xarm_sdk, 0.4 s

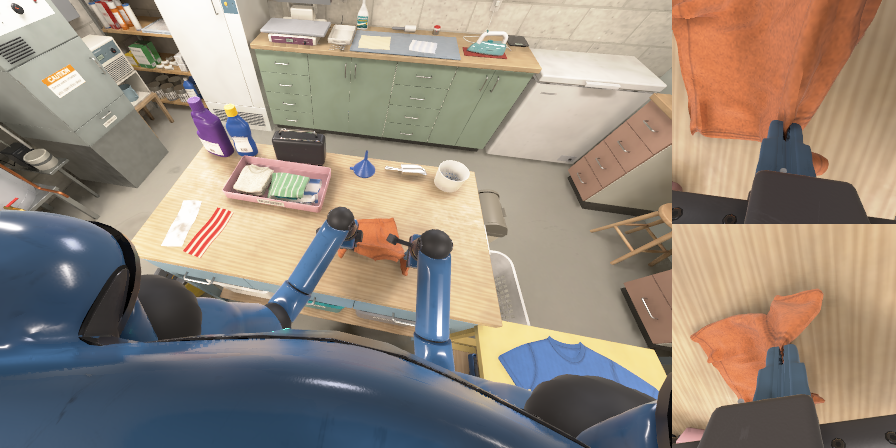R 449 -161 152, 28 2 -96, -96 0 -28, 2. L 480 33 111, 21 -18 -96, -98 0 -22, 4. Base. Camera 98 14 852, 52 11 -85, 21 -98 0
right.set_servo_cartesian([449.1, -161.1, 152.1, -163.5, 1.3, -89.7])
right.set_gripper_position(22)
left.set_servo_cartesian([480.5, 33.2, 111.4, -167.2, -9.9, -92.4])
left.set_gripper_position(34)
base.move(0.0, 0.0, 0.0)

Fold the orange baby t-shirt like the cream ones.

right.set_servo_cartesian([468.5, -167.4, 183.3, -158.2, -0.4, -90.3])
right.set_gripper_position(32)
left.set_servo_cartesian([489.0, 25.4, 123.0, -164.7, -9.7, -92.9])
left.set_gripper_position(0)
base.move(0.0, -0.1, 0.0)
